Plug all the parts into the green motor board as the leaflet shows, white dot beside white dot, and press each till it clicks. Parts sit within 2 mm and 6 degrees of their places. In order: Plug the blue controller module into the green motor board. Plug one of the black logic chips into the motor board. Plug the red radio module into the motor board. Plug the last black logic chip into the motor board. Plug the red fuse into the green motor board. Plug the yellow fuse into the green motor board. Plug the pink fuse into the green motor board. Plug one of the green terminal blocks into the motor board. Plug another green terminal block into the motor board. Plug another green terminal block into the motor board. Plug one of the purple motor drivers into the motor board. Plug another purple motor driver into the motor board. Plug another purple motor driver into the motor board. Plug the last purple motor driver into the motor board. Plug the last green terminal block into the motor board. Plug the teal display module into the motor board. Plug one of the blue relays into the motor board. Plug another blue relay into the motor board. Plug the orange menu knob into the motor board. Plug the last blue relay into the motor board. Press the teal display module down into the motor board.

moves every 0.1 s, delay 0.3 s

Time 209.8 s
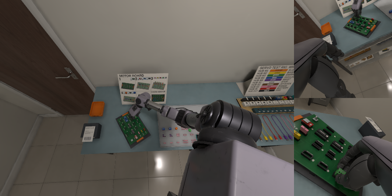C560 R476723332498600497418497442008t515536624i522559625m505558625r488543556l472540551e554650301 L426642192517597483513480403096t515512623i526395624m505394625r484394622l460398603e463628120 E436560

R500511500
R500511500
R501510500
R501505500
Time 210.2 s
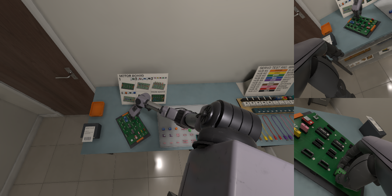C560 R476724332498600497418496442008t515536624i522559625m505558625r488543556l472540551e553650301 L426642192517597483513480403096t515512623i526395624m505394625r484394622l460398603e463628120 E436560

R501501499
R500499500
R500497500
hold
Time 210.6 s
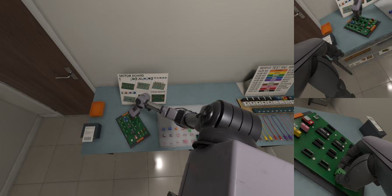C560 R476724332498600497418496442008t515536624i522559625m505558625r488543556l472540551e553650301 L426642192517597483513480403096t515512623i526395624m505394625r484394622l460398603e463628120 E436560

hold
R500499500t503523491i499488496m500488495
R500500500t501508498i500496499m500496499
Rt500499500i500501500m500501500
R500499500
R500498500i500501500
R500496500t500500499i500501500m500501500
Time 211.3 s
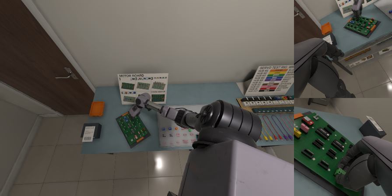C560 R476724332498600497418497442008t515536624i522560626m505559626r488543556l472540551e553650301 L426642192517597483513480403096t515512623i526395624m505394625r484394622l460398603e463627120 E436560

R500493500t500498500i500503500m500503500
R502489500499499500500t500493500i501506500m500507500r500499503l500499502
R510484500499497500500t500493500r500499505l500499504
R522480500500495500500t500495500i500503500r500499505l500499504
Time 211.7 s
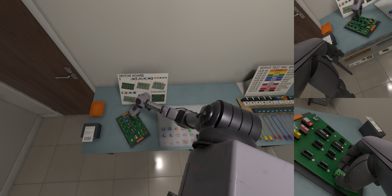C560 R476723332498600497418497442013t515533624i522562626m505561626r488543556l472540551e554650301 L426642192517597483513480403096t515512623i526395624m505394625r484394622l460398603e463628120 E436560

R541482500501491499500m500501500r500499505l500499505
R556487499500486499500r500499505
R565493498500484500500r500499504l500499503
R567498498500484500500r500499503l500499502
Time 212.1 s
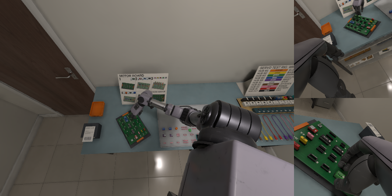C560 R480716332498600497421496439025t515527624i522567626m505567626r488542560l472539555e560648303 L426642192517597483513480403096t515512623i526395624m505394625r484394622l460398603e463627119 E436560

R569501498500483500500
R568501499500483500500
R567500499500483499500
R568500499500484499500
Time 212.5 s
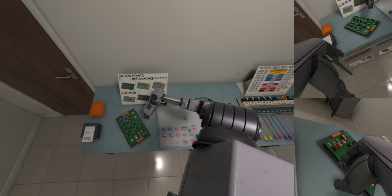C560 R506713331499600498435498424026t515526624i522567626m505567626r489540565l473538559e583638311 L426642192517597483513480403096t515512623i526395624m505394625r484394622l460398603e463627119 E436560

R569500498500484500500
R567500499500484500500
R567500498500483499500
R567501498500483499500
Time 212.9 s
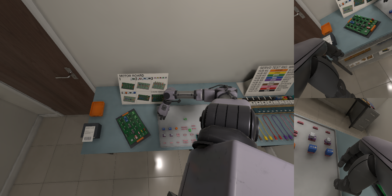C560 R539713330500600499459499409026t515526624i522567626m505567626r489540566l473538559e600619321 L426642192517597483513480403096t515512623i526395624m505394625r484394622l460398603e463627119 E436560

R566505499501484500500
R561510499501485500500
R548514499500488500500
R530516498500492500500
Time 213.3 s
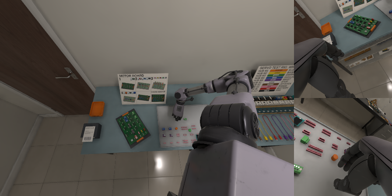C560 R567713329500600500482500402026t515526624i522567626m505567626r489540566l473538559e607601328 L426642192517597483513480403096t515512623i526395624m505394625r484394622l460398603e463627119 E436560

R514518500
R505519500500499499500
R500513499
hold
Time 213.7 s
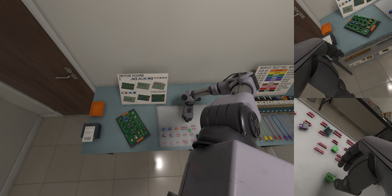C560 R584718328499600500496500400026t515526624i522567626m505567626r489540566l473538559e610600325 L426642192517597483513480403096t515512623i526395624m505394625r484394622l460398603e463627119 E436560

R500500501
hold
hold
R500503500500499500500
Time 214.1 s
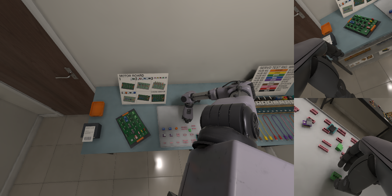C560 R585723328500600500497500400026t515526624i522567626m505567626r489540566l473538559e611608319 L426642192517597483513480403096t515512623i526395624m505394625r484394622l460398603e463628120 E436560

R500507501
R500510500
R500512500
R500509500
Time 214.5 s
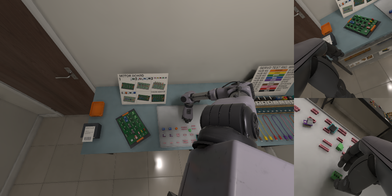C560 R585724328500600500498500400026t515526624i522567626m505567626r489540566l473538559e611608319 L426642192517597483513480403096t515512623i526395624m505394625r484394622l460398603e463628120 E436560

R500505500
hold
hold
hold
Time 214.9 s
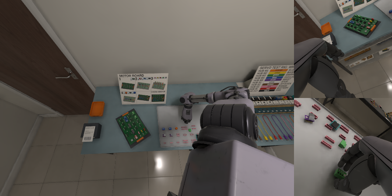C560 R585728328500600500498500400026t515526624i522567626m505567626r489540566l473538559e609614315 L426642192517597482513480403096t515512623i526395624m505394625r484394622l460398603e463628120 E436560

Rt500503500i500495499m500496499
R500500500t500505500i499493499m500494499
Rm500494500
Rt500504500i500496500m500495500
Rt500504500i500496500m500496500
Rt500504500m500495500
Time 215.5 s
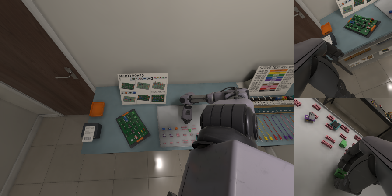C560 R585728328500600500498500400020t515529624i522563625m505564625r489540566l473538559e609615315 L426642192517597483513480403096t515512623i526395624m505394625r484394622l460398603e463628120 E436560

Rt500499500i500498500m500495500
Rt501507498i500498499m500497498r500500499
Rt502516495i500494498m500495497r500500497l500500498
Rt503523491i499491496m500493495
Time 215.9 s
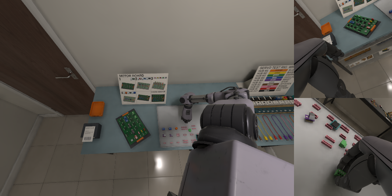C560 R585728328500600500498500400012t515532624i522559625m505559625r489540566l473538559e609615315 L426642192517597483513480403096t515512623i526395624m505394625r484394622l460398603e463628120 E436560

R500498500t502520493m500492496r500500497l500500497
R500495500t502519493i499489496m500490495r500500497
R500490500l500500498
R500486500r500500497l500500498
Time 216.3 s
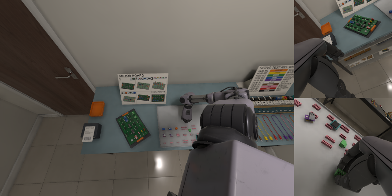C560 R585728328500600500498500400009t515534624i521559625m505558625r489540564l473538558e609615315 L426642192517597483513480403096t515512623i526395624m505394625r484394622l460398603e463628120 E436560

R500483500
R500481500r500501497l500501498
R495480499500501500500
R485478498500504500500r500501498l500501498
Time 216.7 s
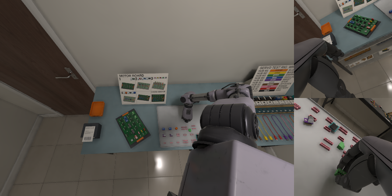C560 R585725328500600500498500400009t515535624i521559625m505558625r489540561l473538556e610610318 L426642192517597483513480403096t515512623i526395624m505394625r484394622l460398603e463628120 E436560

R468480495499509500500
R449484492499515500500r500501498l500501498
R436490489500519501500
R432496489500520501500
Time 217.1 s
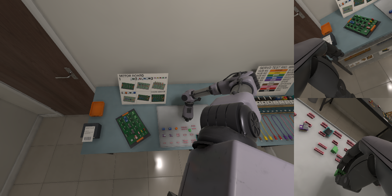C560 R583716328500600501496501400009t515535624i521559625m505558625r488541558l473539553e610597327 L426642192517597483513480403096t515512623i526395624m505394625r484394622l460398603e463627120 E436560

R430499489500520501500
R429500489500520500500
R429501489500521500500
R429501489500521501500
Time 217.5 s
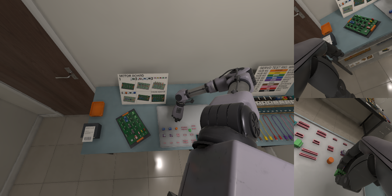C560 R558711324501600500471501404009t515535624i521559625m505558625r488542556l472540551e607600328 L426642192517597483513480403096t515512623i526395624m505394625r484394622l460398603e463628120 E436560

R431500489500520501500
R429500490501520501500
R429503489501521500500
R432507489501520500500
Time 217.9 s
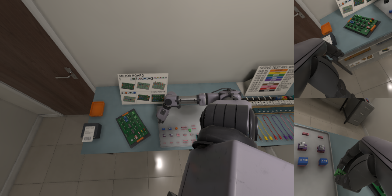C560 R528711320501600500444500417009t515535624i521559625m505558625r488542556l472540551e603623314 L426642192517597482513480403096t515512623i526395624m505394625r484394622l460398603e463628120 E436560

R443512491501516500500
R459515494500512500500
R478513496500507500500
hold
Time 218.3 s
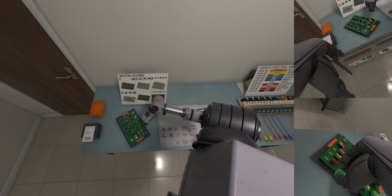C560 R499713316501600500422500437009t515535624i521559625m505558625r488542556l472540551e583645295 L426642192517597482513480403096t515512623i526395624m505394625r484394622l460398603e463628120 E436560

hold
R501500500501500501500
hold
hold
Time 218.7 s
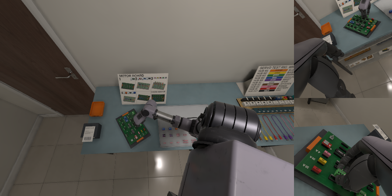C560 R487717314501600499415500447009t515535624i521559625m505558625r488542556l472540551e571651287 L426642192517597482513480403096t515512623i526395624m505394625r484394622l460398603e463628120 E436560

R500506502496497504500t502526489i499485494m500487494r500501500l500501500
R501510503492495507500t502527488i499484494m500486493
R502511504494496506500t503528488
R501509501497499502500
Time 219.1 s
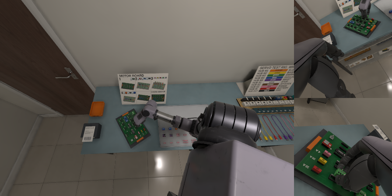C560 R487717314500600500415500447009t515535624i521559625m505558625r488542556l472540551e572651287 L426642192517597483513480403096t515512623i526395624m505394625r484394622l460398603e463628120 E436560

R500508499
R499507500
R500507501
R500509501
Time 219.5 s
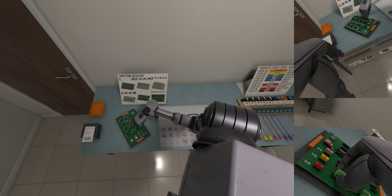C560 R487722314493599492418490443008t514535624i521558625m505558625r488543556l472541551e571650292 L426642192517597483513480403096t515512623i526395624m505394625r484394622l460398603e463628119 E436560

R500509501
R500511501
R500510501t504529487i499486494
hold
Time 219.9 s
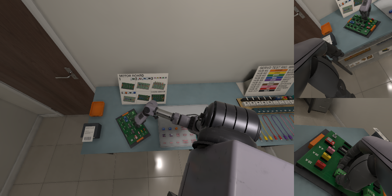C560 R487724314493599492418490444008t514535624i521558625m505558624r488543556l472541551e570651292 L426642192517597483513480403096t515512623i526395624m505394625r484394622l460398603e463628120 E436560

R501505500
R501501500
R500499500
R500497501
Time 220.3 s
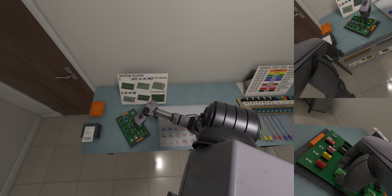C560 R487724314493599492418490443008t515535623i521558625m505558624r488543556l472541551e570651291 L426642192517597483513480403096t515512623i526395624m505394625r484394622l460398603e463628120 E436560

hold
hold
Rt503522492i499489496m500489495
R500500501t501508498i500496499m500496499
R500499501t500499500i500501500m500501500
